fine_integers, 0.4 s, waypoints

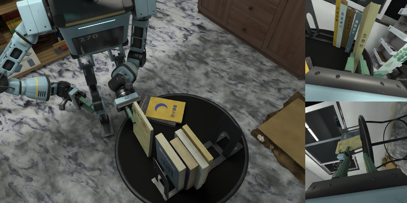R 365 -146 65, 84 54 0, 0 -1 -100, 43. L 566 36 137, 96 11 -24, 14 -99 10, 13. Base. Camera 1188 -82 1100, -57 19 -80, 35 94 -3
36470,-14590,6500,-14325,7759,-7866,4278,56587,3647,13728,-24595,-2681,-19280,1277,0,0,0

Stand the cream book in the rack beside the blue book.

36436,-14583,6505,-14327,7752,-7856,4278,69093,5025,13338,-23413,-2208,-19089,0,2,-1,0
